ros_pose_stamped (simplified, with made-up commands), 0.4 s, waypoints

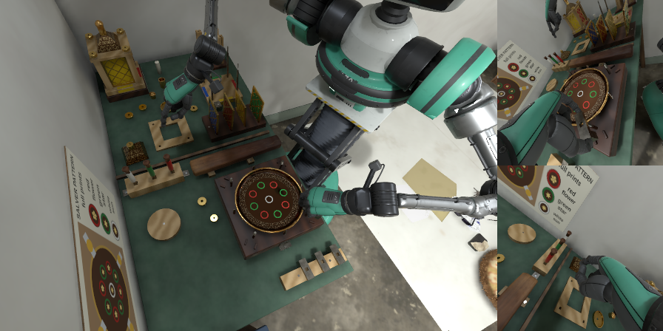R 499 -295 191, -1 -1 -100, 93 -37 0, 0, tips 33 78 95, 28 110 121, 5 40 64, -10 37 58, -22 37 54. L 401 169 124, 0 0 -100, -40 92 0, 36, tips 14 -11 124, 15 -78 125, 6 -45 63, -10 -43 56, -22 -42 51. Base. Camera 755 188 805, -40 -31 -86, -71 70 8
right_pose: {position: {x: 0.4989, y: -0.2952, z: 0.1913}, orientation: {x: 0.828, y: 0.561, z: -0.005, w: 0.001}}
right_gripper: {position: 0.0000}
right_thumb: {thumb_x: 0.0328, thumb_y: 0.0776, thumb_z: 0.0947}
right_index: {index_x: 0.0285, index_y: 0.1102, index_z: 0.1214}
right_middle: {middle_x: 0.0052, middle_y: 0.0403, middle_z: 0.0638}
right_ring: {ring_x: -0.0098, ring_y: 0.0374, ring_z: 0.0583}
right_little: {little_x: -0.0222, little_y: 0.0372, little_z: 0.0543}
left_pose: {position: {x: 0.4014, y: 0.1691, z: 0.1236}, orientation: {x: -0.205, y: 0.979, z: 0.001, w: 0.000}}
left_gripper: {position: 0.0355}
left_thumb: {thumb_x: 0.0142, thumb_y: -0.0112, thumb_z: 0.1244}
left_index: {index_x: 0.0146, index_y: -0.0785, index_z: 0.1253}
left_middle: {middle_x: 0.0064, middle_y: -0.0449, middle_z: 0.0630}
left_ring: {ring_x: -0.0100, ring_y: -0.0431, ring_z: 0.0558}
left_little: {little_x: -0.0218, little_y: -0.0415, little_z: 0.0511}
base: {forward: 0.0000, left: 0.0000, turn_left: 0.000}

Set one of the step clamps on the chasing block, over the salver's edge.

right_gripper: {position: 0.0005}
right_thumb: {thumb_x: 0.0327, thumb_y: 0.0770, thumb_z: 0.0953}
right_index: {index_x: 0.0289, index_y: 0.1103, index_z: 0.1214}
right_middle: {middle_x: 0.0052, middle_y: 0.0400, middle_z: 0.0634}
right_ring: {ring_x: -0.0099, ring_y: 0.0375, ring_z: 0.0582}
right_little: {little_x: -0.0220, little_y: 0.0376, little_z: 0.0547}
left_pose: {position: {x: 0.3995, y: 0.1654, z: 0.1115}, orientation: {x: -0.209, y: 0.978, z: 0.006, w: -0.006}}
left_gripper: {position: 0.0201}
left_thumb: {thumb_x: 0.0153, thumb_y: -0.0310, thumb_z: 0.1215}
left_index: {index_x: 0.0166, index_y: -0.0595, index_z: 0.1215}
left_ring: {ring_x: -0.0102, ring_y: -0.0434, ring_z: 0.0555}
left_little: {little_x: -0.0209, little_y: -0.0406, little_z: 0.0518}
base: {forward: 0.0000, left: 0.0002, turn_left: 0.000}
